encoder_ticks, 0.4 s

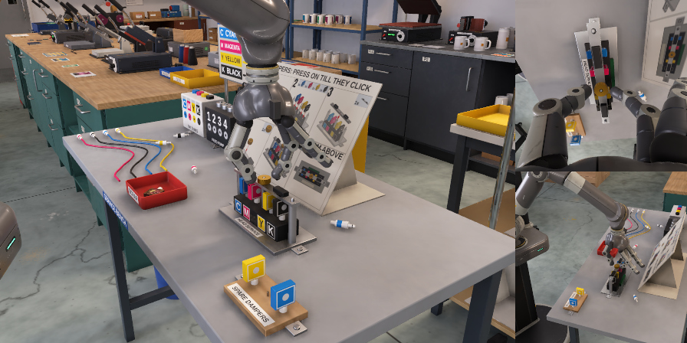R joints -33 29 -10 91 -14 70 -12, 585 255 1000, 1 0 -100, 97 25 1, 32, tips 0 -29 176, 30 122 159, 0 27 178, -30 122 159. Torso joints 734. Camera 463 -561 1332, 12 92 -37, 99 -14 -2
1670,2380,1937,3084,1889,2849,1914,32,0,-29,176,30,122,159,0,27,178,-30,122,159,734

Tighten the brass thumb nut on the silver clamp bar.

1743,2381,2034,3082,1837,2847,1423,33,0,-29,176,30,126,156,0,27,178,-30,126,157,734
